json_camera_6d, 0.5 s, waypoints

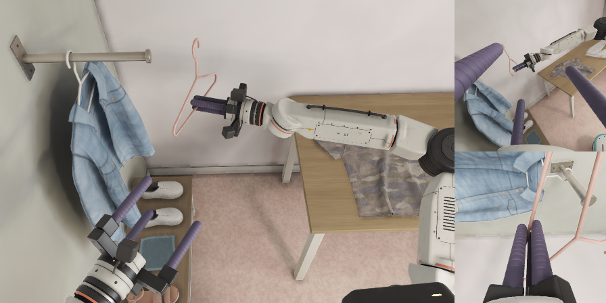R -84 -132 1030, -96 -19 21, -23 8 -97, 11. L -111 99 658, 46 -67 58, 88 44 -19, 116. Camera 1348, -1 -60 -80
{"right": {"position": [-0.084, -0.132, 1.030], "rotation": [-0.166, 0.979, 0.119, -0.231, 0.079, -0.970], "gripper": 0.011}, "left": {"position": [-0.111, 0.099, 0.658], "rotation": [0.133, -0.595, -0.793, 0.877, 0.443, -0.185], "gripper": 0.116}}

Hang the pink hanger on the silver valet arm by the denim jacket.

{"right": {"position": [-0.207, -0.144, 0.999], "rotation": [0.017, 0.920, 0.392, 0.018, 0.392, -0.920], "gripper": 0.000}, "left": {"position": [-0.112, 0.099, 0.658], "rotation": [0.134, -0.594, -0.793, 0.876, 0.445, -0.185], "gripper": 0.116}}
